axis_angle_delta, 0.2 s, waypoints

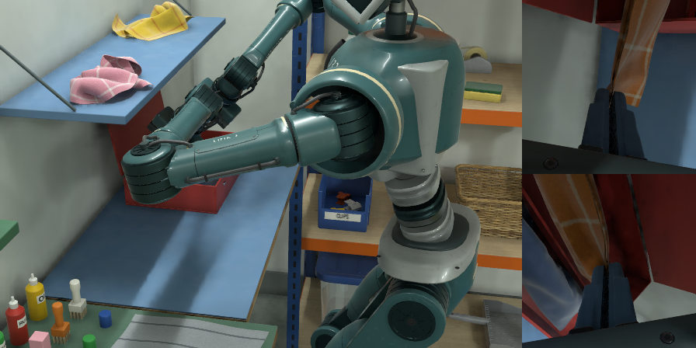R 531 -158 166, 65 -14 -75, 76 6 64, 3. L 512 60 170, 65 -13 -75, -76 -6 -65, 3. Base. Camera -264 1272 799, 36 -83 -42, -92 -40 0

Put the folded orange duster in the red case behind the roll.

right position: 1.3 -1.7 0.0; rotation: -0.20 -0.42 0.89 1.5; gripper: 0.5
left position: 0.7 -1.8 0.0; rotation: 0.14 -0.29 0.95 1.6; gripper: 0.5
base: 0.0 0.0 0.0
